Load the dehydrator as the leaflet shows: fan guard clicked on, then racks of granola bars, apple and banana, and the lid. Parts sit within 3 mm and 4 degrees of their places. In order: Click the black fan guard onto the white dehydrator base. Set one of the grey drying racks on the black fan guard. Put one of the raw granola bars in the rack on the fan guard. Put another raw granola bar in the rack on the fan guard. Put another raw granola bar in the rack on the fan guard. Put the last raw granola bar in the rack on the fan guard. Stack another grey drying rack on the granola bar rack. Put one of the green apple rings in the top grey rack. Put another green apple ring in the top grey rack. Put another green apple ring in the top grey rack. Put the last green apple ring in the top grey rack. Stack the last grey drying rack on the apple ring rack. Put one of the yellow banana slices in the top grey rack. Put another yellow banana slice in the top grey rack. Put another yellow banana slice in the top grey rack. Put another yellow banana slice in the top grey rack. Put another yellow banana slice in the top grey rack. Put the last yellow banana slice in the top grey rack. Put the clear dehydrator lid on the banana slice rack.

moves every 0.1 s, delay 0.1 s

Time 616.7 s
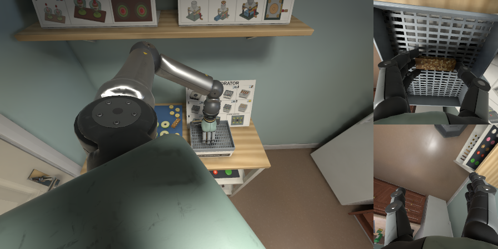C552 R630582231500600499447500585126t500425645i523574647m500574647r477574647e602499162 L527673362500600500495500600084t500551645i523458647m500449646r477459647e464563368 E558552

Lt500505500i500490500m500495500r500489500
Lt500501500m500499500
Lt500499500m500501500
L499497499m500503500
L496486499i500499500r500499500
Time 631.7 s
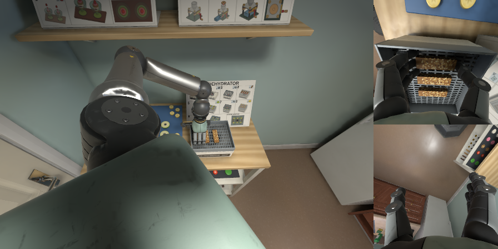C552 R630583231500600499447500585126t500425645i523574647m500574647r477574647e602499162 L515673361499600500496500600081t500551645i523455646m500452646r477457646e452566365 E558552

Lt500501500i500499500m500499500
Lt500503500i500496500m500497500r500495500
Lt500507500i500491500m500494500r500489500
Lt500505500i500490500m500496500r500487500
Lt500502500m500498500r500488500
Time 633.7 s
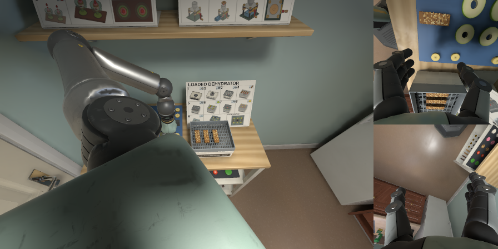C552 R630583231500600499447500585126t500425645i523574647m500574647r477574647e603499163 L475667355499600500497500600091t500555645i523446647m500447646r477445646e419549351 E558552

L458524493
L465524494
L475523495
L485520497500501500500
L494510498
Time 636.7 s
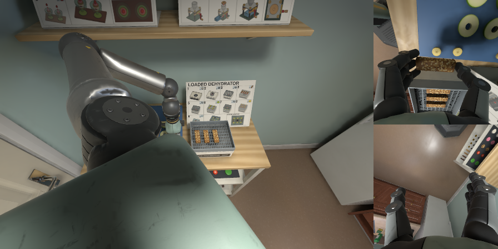C552 R630583231500600499447500585126t500425645i523574647m500574647r477574647e603499163 L486665355500600500497500600079t500549644i523459647m500452646r477459646e423552353 E558552

L548484503
L549485503
L549488504
L550490505
L550493504e548508513
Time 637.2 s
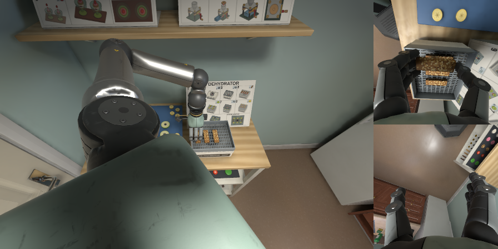C552 R630583231500600499447500585126t500425645i523574647m500574647r477574647e603499163 L510658358499600500497500600079t500549644i523459647m500452646r477459646e443560364 E558552

L549495504
L549499504501499500500e550505507
L549505503e553500504
L547511504501500499500e553498501
L543517504e547503498
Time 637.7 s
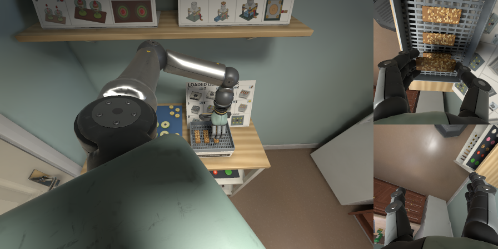C552 R630583231500600499447500585126t500425645i523574647m500574647r477574647e602500162 L540659362499600500496500600079t500549644i523459647m500452646r477460646e470563368 E558552

L530523503
L519526501
L508523500
L502517500
L500509500
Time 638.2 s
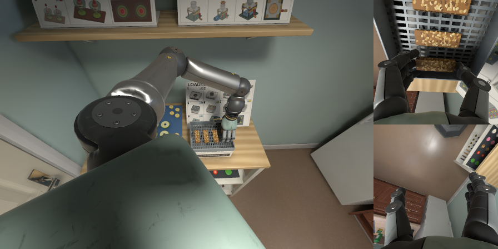C552 R629583231500600499447500585126t500425645i523574647m500574647r477574647e602499162 L552671363499600500496500600079t500549644i523459647m500452646r477460646e486567367 E558552

L499502499501500500500
L499499499
hold
hold
hold
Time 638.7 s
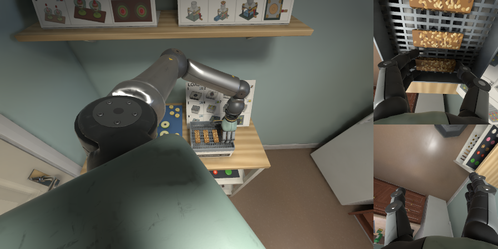C552 R630583231500600499447500585126t500425645i523574647m500574647r477574647e602499162 L553673364499600501496499600079t500549644i523459647m500452646r477460646e487568366 E558552

hold
L498499499
hold
hold
hold
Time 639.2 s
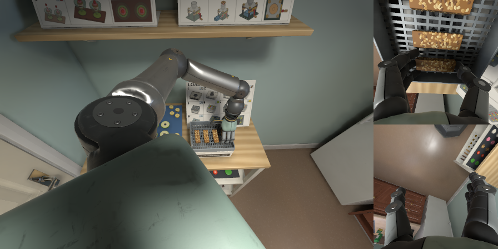C552 R630583231500600499447500585126t500425645i523574647m500574647r477574647e602499162 L552673364499600501496499600079t500549644i523459647m500452646r477460646e487568366 E558552

L500500500t500497500m500504500
L500501500499500500500t500501500m500500501
Li500499500m500499500r500499500
L499500499t500501500
Lt500501500i500498500m500499500r500498500
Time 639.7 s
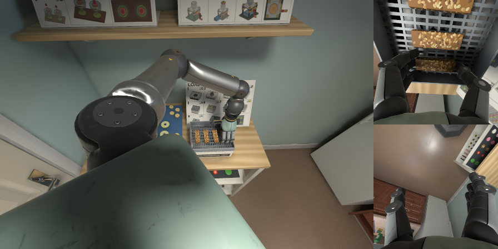C552 R630583231500600499447500585126t500425645i523574647m500574647r477574647e602499162 L552673364499600500496500600082t500550644i523459647m500451647r477459646e487568366 E558552

Lt500502500i500497500m500499500r500497500
Lt500505500i500493500m500495500r500494500
Lt500506500i500486500m500494500r500489500
Lt500504500i500486500m500496500
Lt500501500i500488499m500499500
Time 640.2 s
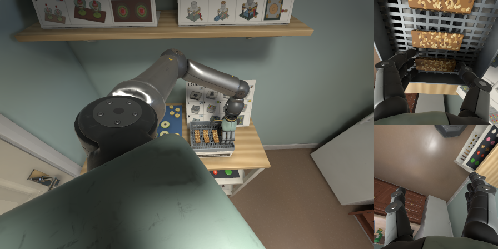C552 R630583231500600499447500585126t500425645i523574647m500574647r477574647e602499162 L552673364499600500496500600092t500555645i523449647m500446647r477451647e487568366 E558552

Li500497500m500501500
L499497499i500503500m500502500
L498487499
L493476500
L477475501i500502500
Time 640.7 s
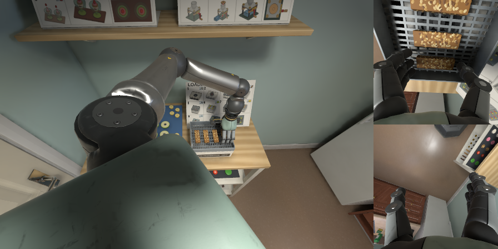C552 R630583231499600499447500585126t500425645i523574647m500574647r477574647e602499162 L552670364499600500496500600090t500555645i523446646m500447647r477448646e486567367 E558552

L460479502
L451485503
L449490503
L448494501
L448495500t500498500i500502500m500502500r500502500
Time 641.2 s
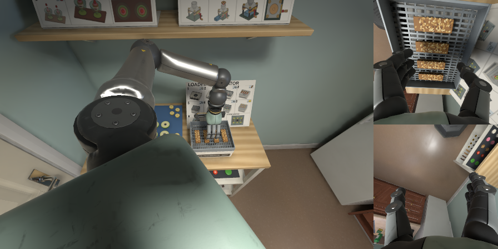C552 R630582231500600499447500585126t500425645i523574647m500574647r477574647e602499162 L529661365500600500496500600090t500555645i523447646m500447647r477447646e465562368 E558552

L448496499t500495500i500506500m500505500r500506500
L448497497500500500500t500492500i500509500m500508500r500509500
L448498496t500489500i500511500m500510500r500511500
L448499495t500491500i500511500m500511500r500511500
L448500495t500493500i500511500m500512500r500511500
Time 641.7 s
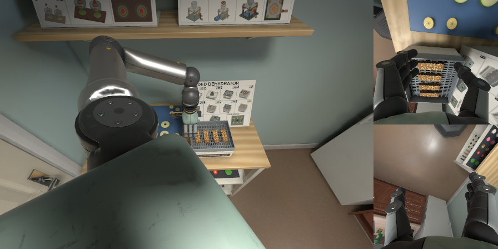C552 R630583231499600499447500585126t500425645i523574647m500574647r477574647e602499162 L501660364500600500496500600073t500547645i523457646m500456647r477457646e437557361 E558552

L448500494t500494500i500511500m500512500r500511500
L449500492t500493500i500512500m500512500r500512500e459490472
L449501491t500491500i500512500m500512500r500512500e461491469
L450501490500501500500t500490500i500512500m500512500r500512500e463489466
L449501489t500489500i500511500m500512500r500511500
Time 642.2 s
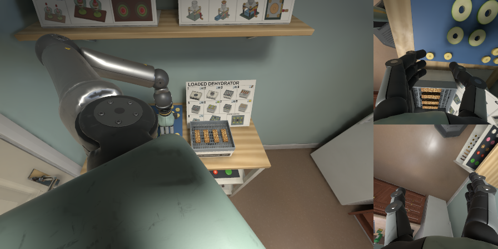C552 R630582231500600499447500585126t500425645i523574647m500574647r477574647e603499163 L473660360500600500496500600045t500537645i523474646m500474647r477475647e414550346 E558552

L448502488t500488500i500505500m500505500r500505500
L448502487t500488500i500505500m500505500r500504500e474485463
L450503486i500501500m500501500r500501500e477487463
L449503485t500498499i500503499m500504499r500504499e480486463
L449503484t500499500i500501500m500502500r500501500e483487463
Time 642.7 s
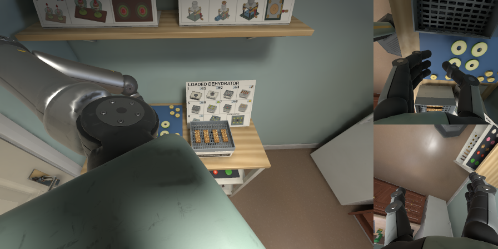C552 R630582231500600499447500585126t500425645i523574647m500574647r477574647e603499163 L445662353500600499497501600022t500522645i523482647m500482647r477483647e398542326 E558552

L451504483t500497500i500501500m500501500r500501500e487489466
L452505482e489489467
L452505481t500498500i500499500e495485476
L456506481t500497499i500502500m500502500r500502500e501479489
L461507483t500499500i500501500m500500501r500500501e505479500
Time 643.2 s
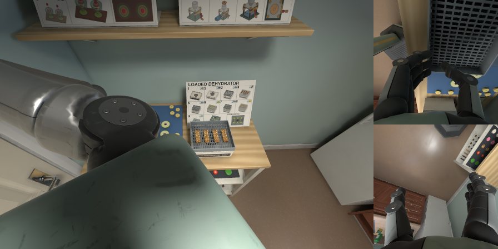C552 R630582231500600499447500585126t500425645i523574647m500574647r477574647e603499163 L419665344500600499497501600018t500520645i523483646m500484647r477484646e392535308 E558552

L469508487t500499500m500501500r500501500e506485506
L478507490500501500500t500495499i500502499m500502499r500502499e505491507
L488504494t500499501i500500501m500499500r500499500e503496505
Li500499501m500499500r500499500e501499502
hold
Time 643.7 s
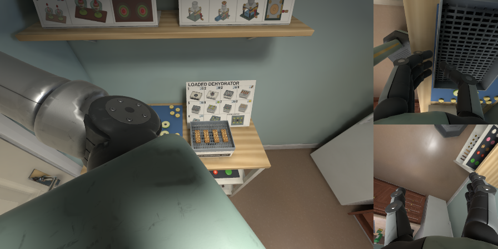C552 R630583231500600499447500585126t500425645i523574647m500574647r477574647e603499163 L407669339501600499498501600014t500517645i523485647m500485647r477485646e394528309 E558552

hold
hold
hold
hold
L500500499
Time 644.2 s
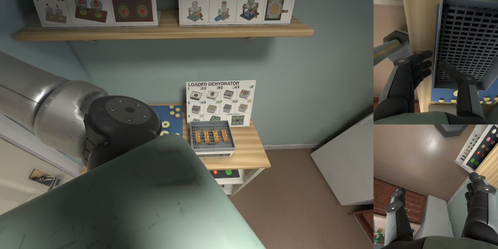C552 R630583231500600499447500585126t500425645i523574647m500574647r477574647e603499163 L407668339501600499498501600016t500518645i523484647m500484647r477484647e394528310 E558552

hold
hold
hold
L500512499
L500523499
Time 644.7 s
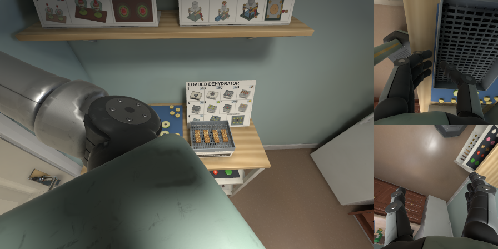C552 R630583231500600499447500585126t500425645i523574647m500574647r477574647e603499163 L407669339501600499497501600016t500518645i523484647m500484647r477484647e394528310 E558552

L500523500
L499516499
L500508498
L500502498
hold
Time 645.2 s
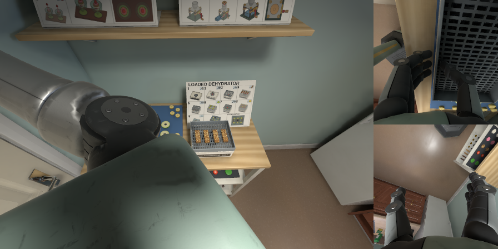C552 R630582231500600499447500585126t500425645i523574647m500574647r477574647e603499163 L407679339501600499498501600016t500518645i523484647m500484647r477484647e394536314 E558552

Lt500497500i500503500m500502500r500502500
Lt500494500i500506500m500505500r500505500
Lm500505500
Lt500494500i500506500m500505500r500505500
Lt500494500i500506500m500505500r500505500
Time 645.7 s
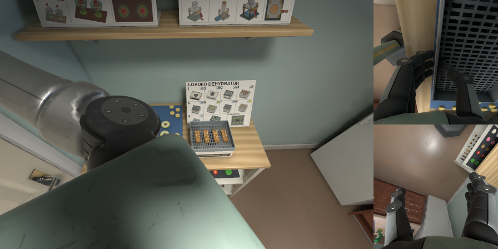C552 R630583231500600499447500585126t500425645i523574647m500574647r477574647e603499163 L407679339501600499498501600007t500513645i523489647m500488647r477488647e394536315 E558552

Lt500494500i500506500m500505500r500505500
Lt500499499i500502499m500505500r500505500
Lt500492496i500505497m500503498r500503498
Lt500479488i500512494m500510495r500509495
Lt500468479i500518491m500515492r500515492
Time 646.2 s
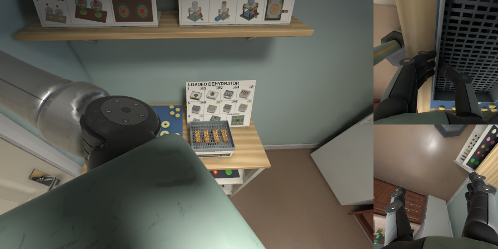C552 R630583231500600499447500585126t500425645i523574647m500574647r477574647e603499163 L407679339501600499497501600000t500510645i523493647m500493647r477493647e394536315 E558552

Lt500466476i500519490m500517491r500517491
Lt500467477
L500495499501500500500t500468478i500519490m500517491
L500490499
L499485498505500500500
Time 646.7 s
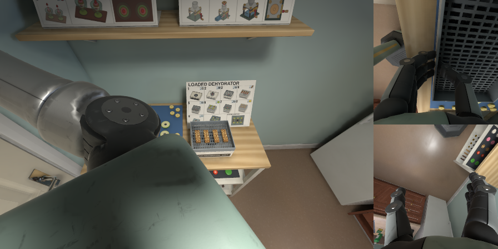C552 R630582231500600499447500585126t500425645i523574647m500574647r477574647e603499163 L407678339500600500497501600000t500508644i523493646m500493646r477493646e394535314 E558552

L499482497509500500500
L499480496513500500500
L500478497514500500500e499480476
L502475498509500500500e508474496
L507473502e514470509
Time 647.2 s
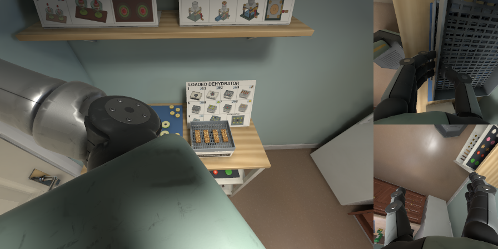C552 R630582231500600499447500585126t500425645i523574647m500574647r477574647e603499164 L407667339500598517497483598000t500509644i523494646m500493646r477493646e393527304 E558552

L520473509e516473514
L534475514
L542480515
L545485514501499500500
L547488513
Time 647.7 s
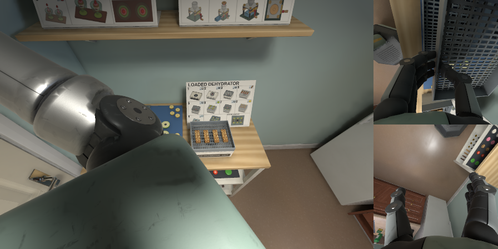C552 R630583231500600499447500585126t500425645i523574647m500574647r477574647e603499163 L423655345500598518497482598000t500509644i523494646m500493646r477493646e400514311 E558552

L547491512e507507522
L549494511
L549495509
L550496507
L551497505
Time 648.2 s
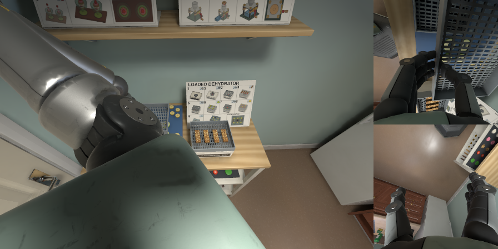C552 R630583231500600499447500585126t500425645i523574647m500574647r477574647e603499163 L449651352499598519497481598000t500509644i523494646m500493646r477493646e406518325 E558552

L551498502
L550499500e519535537
L550500498501499499500e522541536
L551500496
L550500494
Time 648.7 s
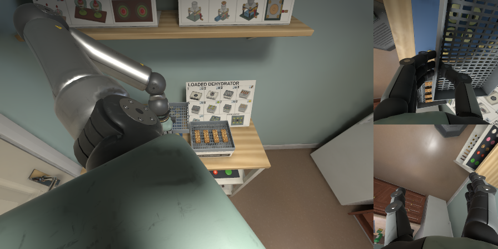C552 R630583231500600499447500585126t500425645i523574647m500574647r477574647e603499163 L477651354500598519496481598000t500509644i523494646m500493646r477493646e416535345 E558552

L548501493
L540502492
L531501492
L526501492
L524501493e531520512
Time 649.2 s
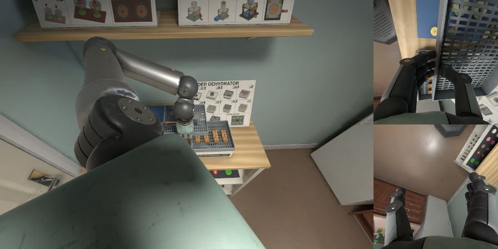C552 R630583231500600499447500585126t500425645i523574647m500574647r477574647e602499162 L499652351500598519496481598000t500509644i523494646m500493646r477493646e434557360 E558552

L520501493e531508511
L518500495e528500510
L516501494e526500508
L516500494e526500507
L516500494e526500506
